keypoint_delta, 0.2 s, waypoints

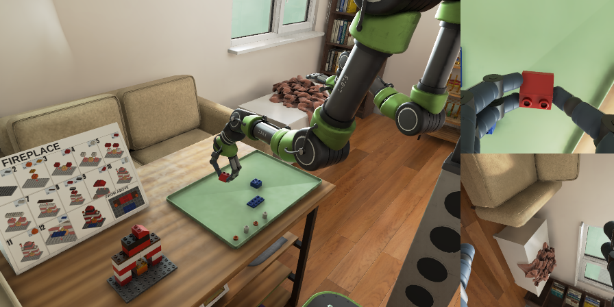R 383 482 1390, -45 50 74, -34 -86 38, 126, tips 0 -75 146, 12 74 147, -12 74 147. L 10 679 1031, 2 100 -3, -84 3 54, 25, tips 0 21 143, 12 -22 146, -12 -22 146. Base. Camera 751, 2 50 87, 100 -4 0

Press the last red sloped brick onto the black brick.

Rt500500500i500500500m500500500 L480480475515499475499499515t500478490i500520493m500520493 B500500500
